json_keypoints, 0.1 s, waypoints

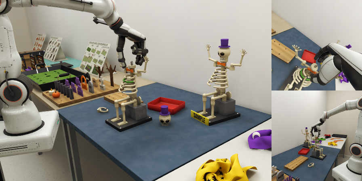R 574 91 294, -1 -1 -100, 90 44 -1, 64, tips 21 24 177, 34 108 178, 9 109 178, -14 57 94, -30 56 84. Camera 414 -1126 542, 13 94 -30, 98 -16 -7
{"arm": {"points": [574.7, 91.9, 414.2, 536.3, 72.7, 294.6, 611.2, 109.9, 293.8], "thumb": [21.4, 23.6, 176.5], "index": [34.2, 108.3, 178.1], "middle": [8.9, 108.8, 177.8], "ring": [-14.0, 56.9, 93.7], "little": [-30.0, 55.7, 84.5]}}

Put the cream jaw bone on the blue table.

{"arm": {"points": [574.4, 92.0, 407.5, 536.9, 73.0, 287.9, 610.4, 109.6, 287.2], "thumb": [21.5, 26.5, 176.5], "index": [33.7, 105.3, 178.1], "middle": [8.9, 105.8, 177.8], "ring": [-14.0, 56.3, 93.4], "little": [-30.4, 55.8, 84.2]}}
